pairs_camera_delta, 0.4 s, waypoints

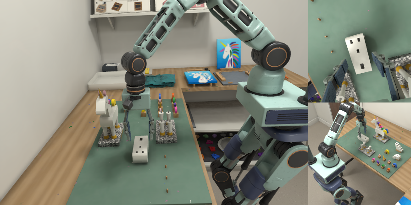R -55 124 809, 4 91 42, -100 4 2, 70. Base. Camera 547, -4 -91 -42

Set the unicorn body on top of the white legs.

position x=+2 y=+44 z=+20
